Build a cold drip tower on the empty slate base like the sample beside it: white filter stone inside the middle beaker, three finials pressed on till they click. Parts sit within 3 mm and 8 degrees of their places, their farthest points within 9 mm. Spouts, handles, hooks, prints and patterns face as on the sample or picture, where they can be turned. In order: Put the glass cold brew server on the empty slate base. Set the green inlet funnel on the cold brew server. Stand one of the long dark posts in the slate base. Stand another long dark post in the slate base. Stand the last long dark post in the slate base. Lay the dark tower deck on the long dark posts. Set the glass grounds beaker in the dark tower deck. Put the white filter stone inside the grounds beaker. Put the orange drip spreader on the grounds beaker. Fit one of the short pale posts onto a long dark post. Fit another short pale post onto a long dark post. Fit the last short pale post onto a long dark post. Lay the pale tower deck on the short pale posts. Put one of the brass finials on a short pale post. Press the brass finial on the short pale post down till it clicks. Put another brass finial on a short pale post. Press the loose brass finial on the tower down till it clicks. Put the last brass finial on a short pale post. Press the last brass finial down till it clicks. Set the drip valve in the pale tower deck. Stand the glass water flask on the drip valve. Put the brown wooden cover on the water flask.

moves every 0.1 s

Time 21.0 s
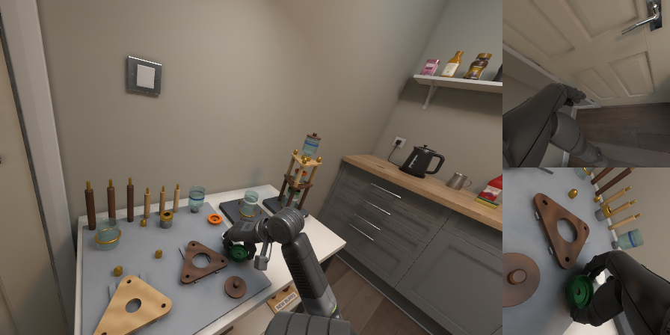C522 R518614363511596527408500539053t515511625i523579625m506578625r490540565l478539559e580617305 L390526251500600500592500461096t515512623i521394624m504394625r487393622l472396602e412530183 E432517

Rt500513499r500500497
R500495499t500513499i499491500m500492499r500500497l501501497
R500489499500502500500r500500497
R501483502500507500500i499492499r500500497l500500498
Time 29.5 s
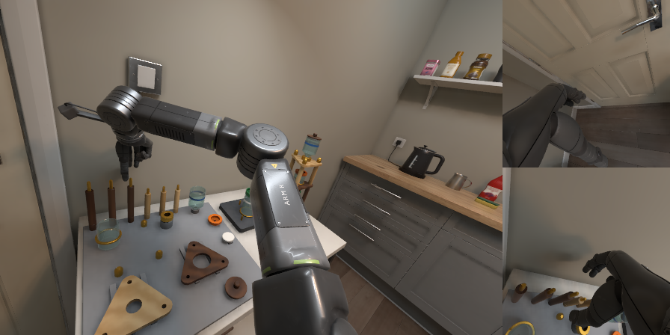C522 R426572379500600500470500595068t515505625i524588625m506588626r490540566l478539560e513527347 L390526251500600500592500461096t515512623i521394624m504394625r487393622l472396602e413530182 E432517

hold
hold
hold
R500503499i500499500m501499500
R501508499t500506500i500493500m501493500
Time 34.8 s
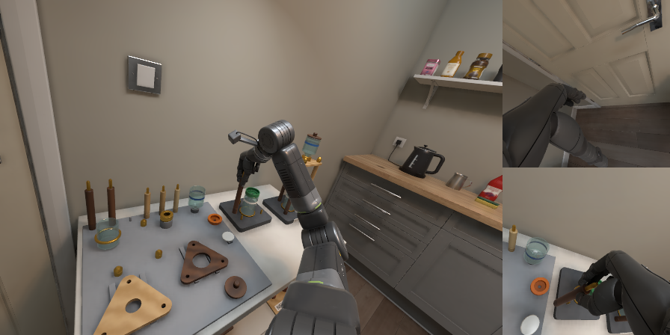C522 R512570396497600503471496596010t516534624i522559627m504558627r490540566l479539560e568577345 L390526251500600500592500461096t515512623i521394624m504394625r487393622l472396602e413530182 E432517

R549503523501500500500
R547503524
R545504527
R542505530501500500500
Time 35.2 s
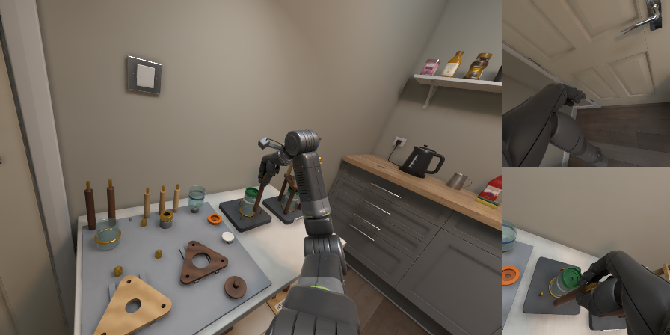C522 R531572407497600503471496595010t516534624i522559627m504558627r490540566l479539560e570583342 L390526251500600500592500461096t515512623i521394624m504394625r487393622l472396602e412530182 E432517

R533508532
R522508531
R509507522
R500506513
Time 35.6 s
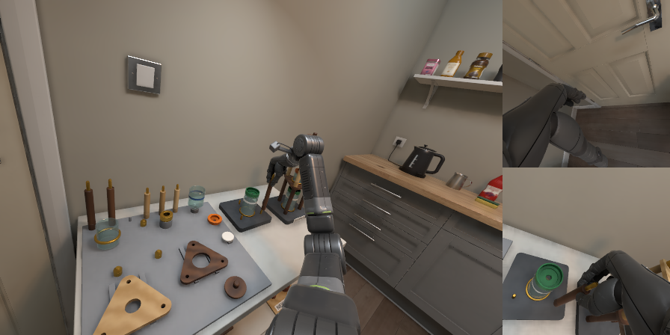C522 R539576418497600503470496595010t516534624i522559627m504558627r490540566l479539560e569583342 L390526251500600500592500461096t515512623i521394624m504394625r487393622l472396602e412530182 E432517

R497503505
Re502499499
hold
R501498499501500500500
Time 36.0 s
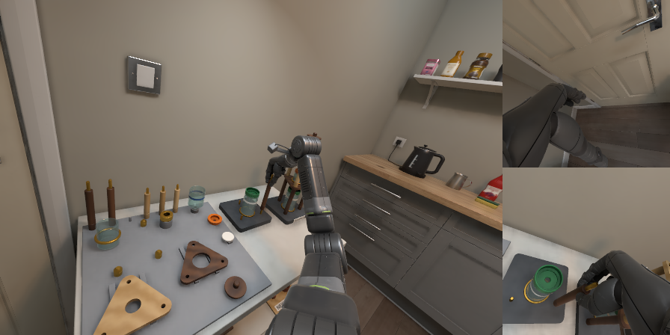C522 R539577419497600504471495595010t516534624i522559627m504558627r490540566l479539560e570582342 L390526251500600500592500461096t515512623i521394624m504394625r487393622l472396602e412530182 E432517

R500498499
hold
R500500498502500500500
R500501497504500499500
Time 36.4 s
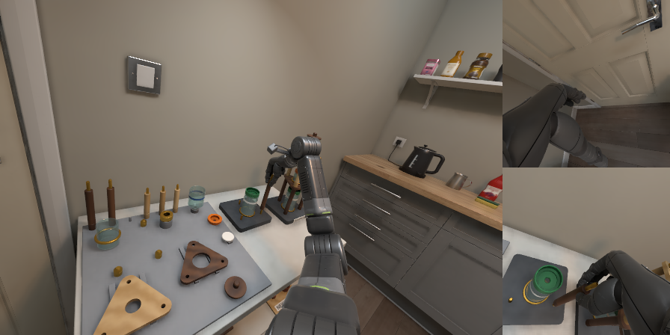C522 R539577419497600506470493595010t516534624i522559627m504558627r490540566l479539560e570583342 L390526251500600500592500461096t515512623i521394624m504394625r487393622l472396602e412530182 E432517

R500503497504500499500
R500503498
R501504499
R501504499
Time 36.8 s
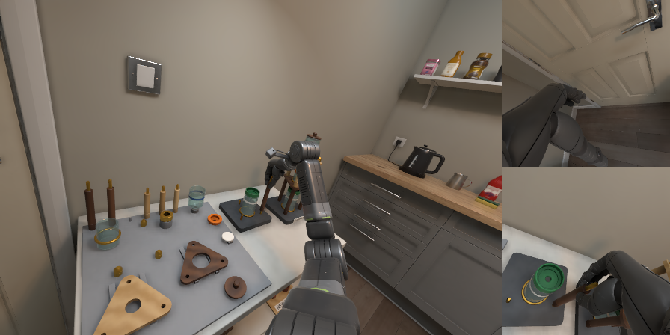C522 R538579419498600509470491595010t516534624i522559627m504558627r490540566l479539560e571586340 L390526251500600500592500461096t515512623i521394624m504394625r487393622l472396602e412530182 E432517

R500504499
R501498499
R501498499t498500500
hold
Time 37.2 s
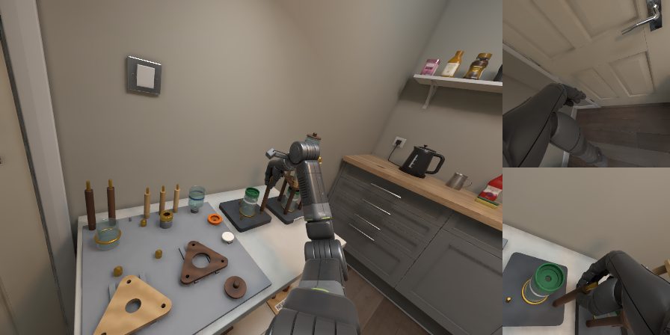C522 R538579419498600509470491595011t515532625i522559627m504558627r490540566l479539560e571586340 L390526251500600500592500461096t515512623i521394624m504394625r487393622l472396602e412530182 E432517

hold
Rt498504499
Rt498507498i500497499
Rt499509498m500497499
Rt499504499i500499499m500498499
Rt500499500i499500500m500500499
Rt500498500i499501500m500501500
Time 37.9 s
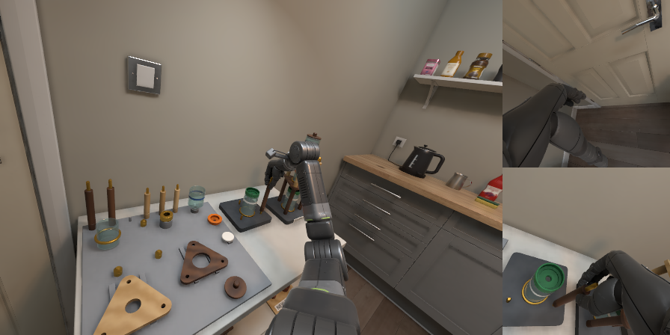C522 R538579419498600509470491595013t515531625i521559627m504558626r490540566l479539560e571586340 L390526251500600500592500461096t515512623i521394624m504394625r487393622l472396602e412530182 E432517

Rt500497500i500502500m500501500
Rt500497500i500503500m500502500
Rt500496500i500504500m500503500
Ri500506500m501506500
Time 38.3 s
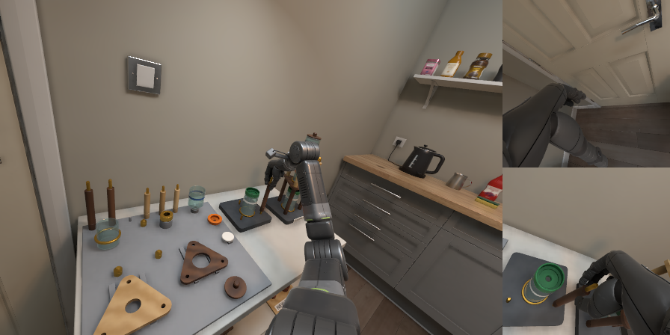C522 R538579419498600509470491595020t515527625i521562627m504561627r490540566l479539560e571586340 L390526251500600500592500461096t515512623i521394624m504394625r487393622l472396602e412530182 E432517

Rt500501499i502504499m501505499
Ri502501499m502503499
hold
R501495499498500500500t500501500
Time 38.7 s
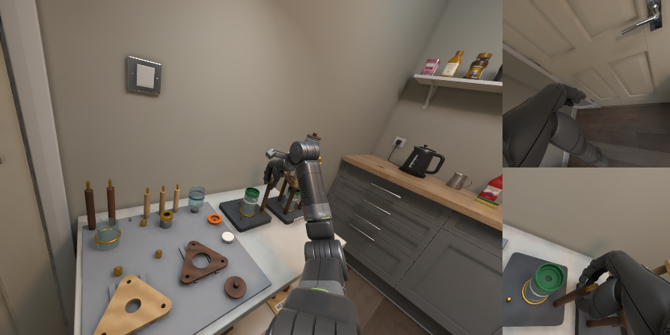C522 R538579419498600508470491595021t515528624i523565626m506565626r490540566l479539560e571586340 L390526251500600500592500461096t515512623i521394624m504394625r487393622l472396602e412530182 E432517

R501491499496500499500
R501487499495500499500
R501488499494500499500
R501491499496500499500
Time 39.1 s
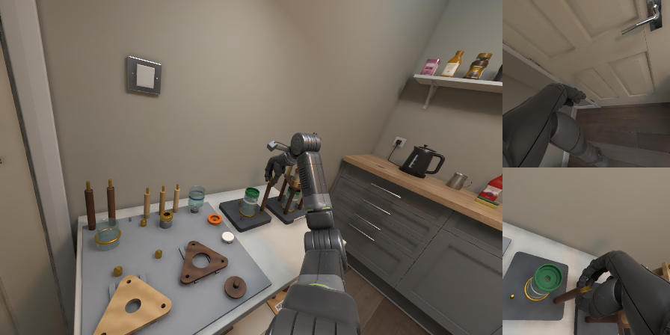C522 R539575419499600500470499595021t515529624i523565626m506565626r490540566l479539560e569580343 L390526251500600500592500461096t515512623i521394624m504394625r487393622l472396602e412530182 E432517

hold
R501498499
Ri501500500
Ri501499500m500499500
Rt500504500i500495500m500494500
Ri500494500
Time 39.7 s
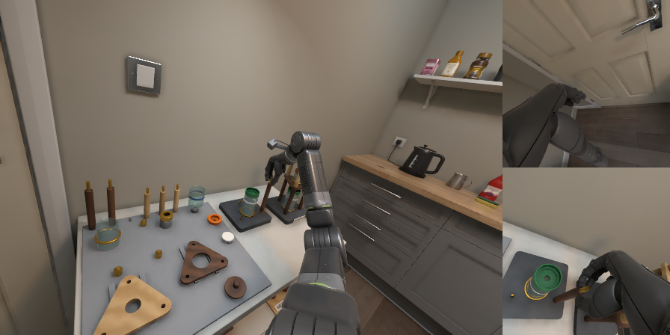C522 R539575419500600500470500595019t515530624i524563626m506563626r490540566l479539560e569579344 L390526251500600500592500461096t515512623i521394624m504394625r487393622l472396602e412530182 E432517

Rt500504500i500494500m500494500
Rt500504500i500496500
Rt500504500
Rt500501499i500498499m500498499
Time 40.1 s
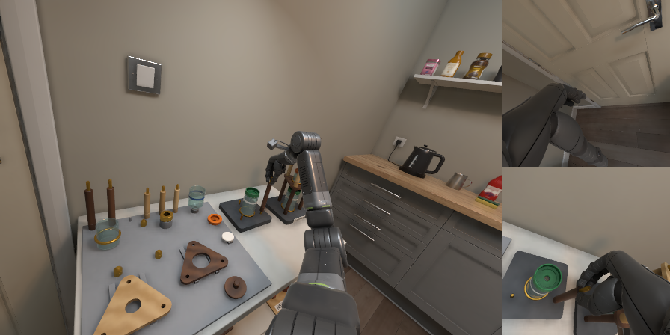C522 R539575419500600500470500595007t515535624i524557626m506557626r490540566l479539560e569579344 L390526251500600500592500461096t515512623i521394624m504394625r487393622l472396602e412530182 E432517

Rt500506498i499496498m500496498r500500499l500500499
Rt500502499i500499499m500498499r500500501
Rt500506499i499497500m500497499r500500499
Rt500506499i500497500m500498499r500500497l500500498
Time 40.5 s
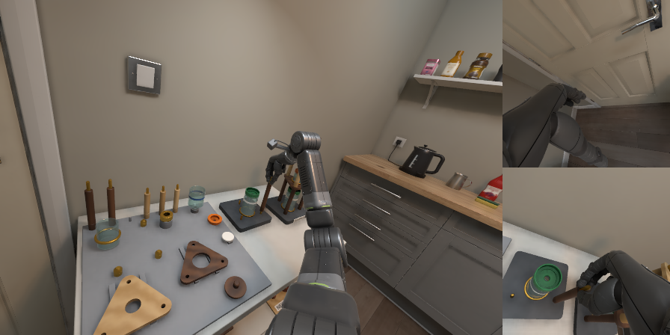C522 R539575419500600500470500595002t515538623i523555625m506555625r490540566l478539559e569579344 L390526251500600500592500461096t515512623i521394624m504394625r487393622l472396602e412530182 E432517

R500500499t501507498m500497499l501500497
R500502500t501507498i499496499m500496499r500500497
R501504499r500500497l501501498
R501506499t500504499i499497499m500498499l501501498
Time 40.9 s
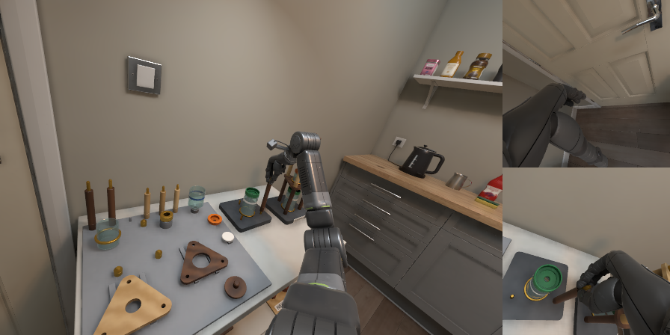C522 R539575419500600501470499595000t515539623i523554625m506553625r490540562l479539556e569579344 L390526251500600500592500461096t515512623i521394624m504394625r487393622l472396602e412530182 E432517

R502508499t500503499i500498499m500499499r500500497l500500498
R502509499t500502500i500499499m500501500r500501498l500500498
R502510498t500501500m500502502l500501499
R502511498t500501500m500503503r499501501l500500501
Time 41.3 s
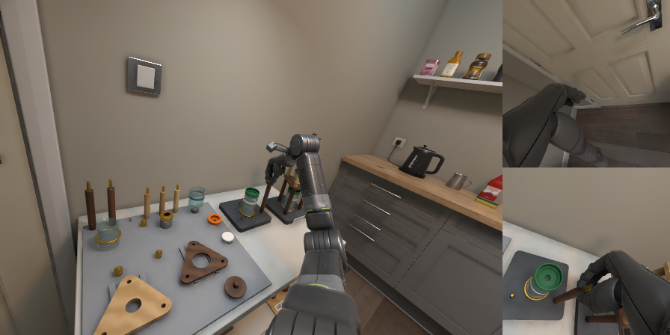C522 R539577420500600501470499595000t515538624i524554625m506552623r490541559l479540553e569581344 L390526251500600500592500461096t515512623i521394624m504394625r487393622l472396602e412530183 E432517

R502512498r499500502l500500502
R502512498t500501500i500500501r500500503l500499502
R502511498l500500502
R501511499t499500500i500501500m500503502r500500502
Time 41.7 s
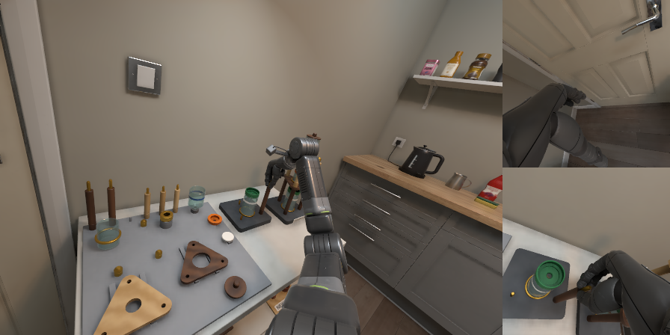C522 R539580419500600501470499595000t515537624i523553625m506552623r490541562l478540556e570583343 L390526251500600500592500461096t515512623i521394624m504394625r487393622l472396602e412530183 E432517

R501512499l501500502
R502513499r500500502
R501499500500500500500
R501499500499500500500
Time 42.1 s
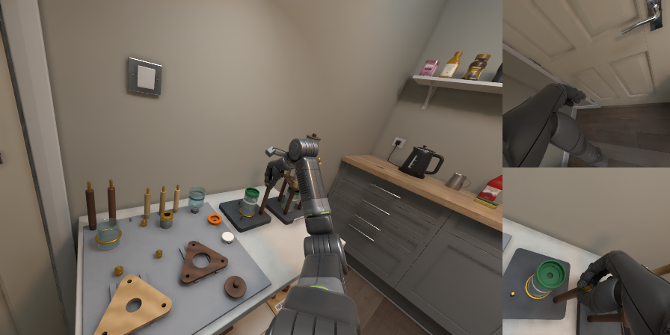C522 R539580420500600502470499595001t515537624i523554625m506552623r490541564l479540558e569583343 L390526251500600500592500461096t515512623i521394624m504394625r487393622l472396602e412530183 E432517

hold
Rt500501500
R501501497
hold
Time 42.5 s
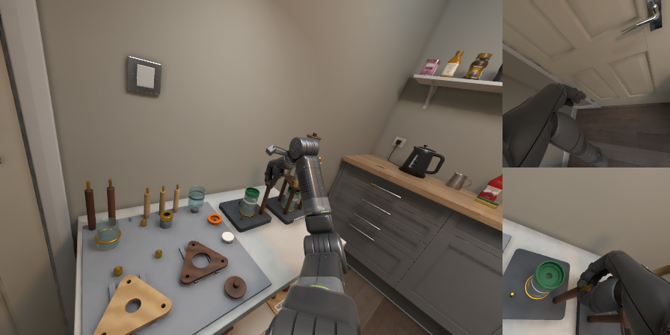C522 R539579419500600501470499595002t515537624i524555625m506553624r490541564l479540558e569583342 L390526251500600500592500461096t515512623i521394624m504394625r487393622l472396602e412530182 E432517

Ri500499500
R501500498499501500500t500499500i500501501m501504502
R502499498t500494500i500507501m501509502r500500501l500499501
R501499498499500500500t500489500i500513500m500515501r500500502
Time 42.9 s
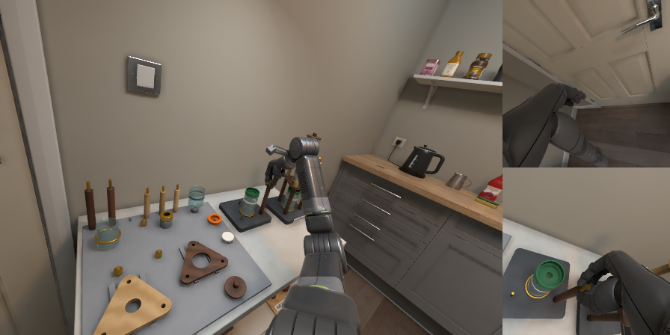C522 R539579419500600501471499596009t515534624i524559626m506557624r490541565l479539558e569582342 L390526251500600500592500461096t515512623i521394624m504394625r487393622l472396602e412530182 E432517

Rt500489500i501512500m500515501l500500502
R500499499i500509500m500513501l500500501
Ri500504500m500506501
R501493499m500501500
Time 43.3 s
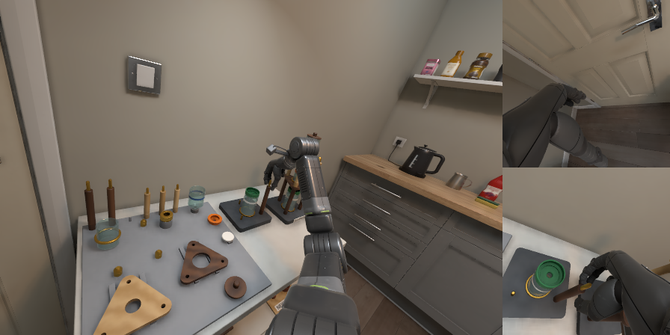C522 R539579419500600500470500596031t515525624i524570626m506571625r490541566l479539560e569582342 L390526251500600500592500461096t515512623i521394624m504394625r487393622l472396602e412530182 E432517

R501486499m500498500
R500479499
R500474498m500499500
R499467497
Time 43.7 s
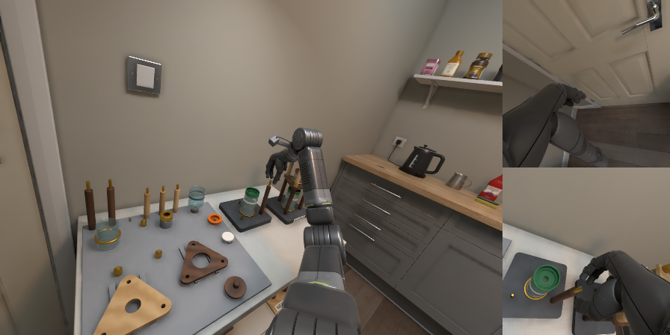C522 R539571419500600500470500596030t515524624i524570625m506569625r490541566l479539560e568578344 L390526251500600500592500461096t515512623i521394624m504394625r487393622l472396602e412530182 E432517

R496460497
R484464492
R467477485
R455489481
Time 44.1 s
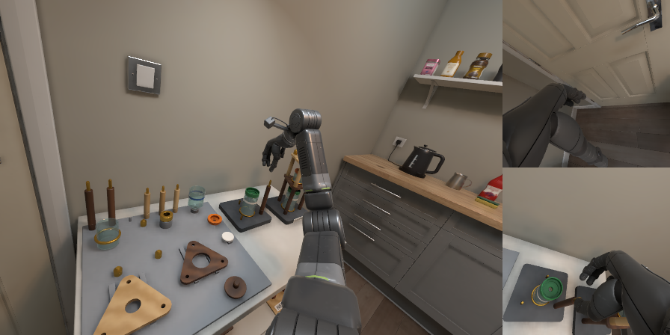C522 R530559415500600500470500596030t515524624i524570625m506569625r490541566l479539560e565568348 L390526251500600500592500461096t515512623i521394624m504394625r487393622l472396602e412530182 E432517

R451496480
R449498479
R451499479
R453498480
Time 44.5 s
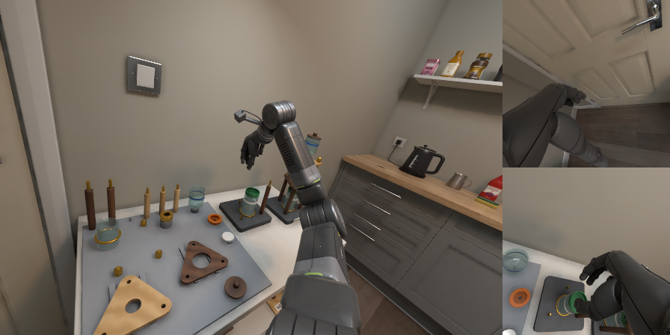C522 R509559407500600500471500596030t515524624i524570625m506569625r490541566l479539560e563564349 L390526251500600500592500461096t515512623i521394624m504394625r487393622l472396602e412530182 E432517

R458498482
R467498485
R478499489
R488498494
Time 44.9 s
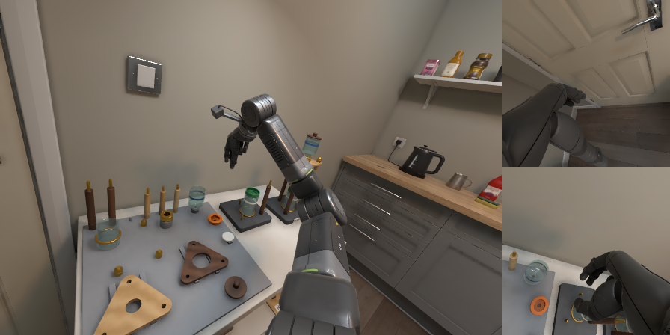C522 R496559402500600500471500596030t515524624i524570625m506569625r490541566l479539560e560557350 L390526251500600500592500461096t515512623i521394624m504394625r487393622l472396602e413530182 E432517

hold
hold
hold
hold
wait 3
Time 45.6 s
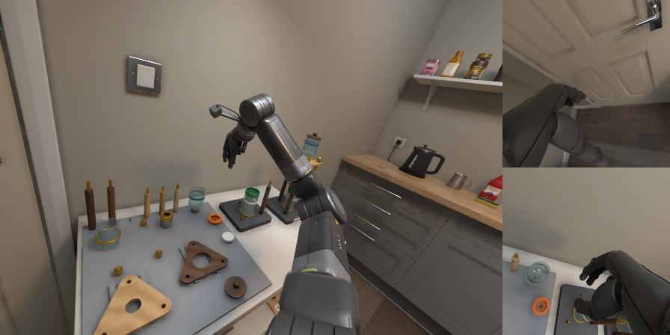C522 R495558402500600500470500596030t515524624i524570625m506569625r490541566l479539560e560557351 L390526251500600500592500461096t515512623i521394624m504394625r487393622l472396602e413530182 E432517

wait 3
R500499498
hold
hold
R500498499
hold
hold
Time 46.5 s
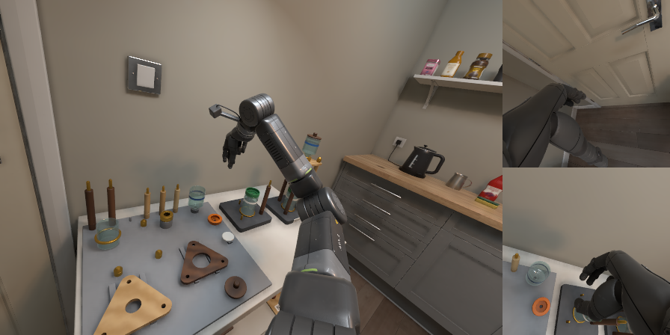C522 R495558402500600500470500596030t515524624i524570625m506569625r490541566l479539560e560557351 L390526251500600500592500461096t515512623i521394624m504394625r487393622l472396602e413530182 E432517

R500498498
hold
hold
R500498499
hold
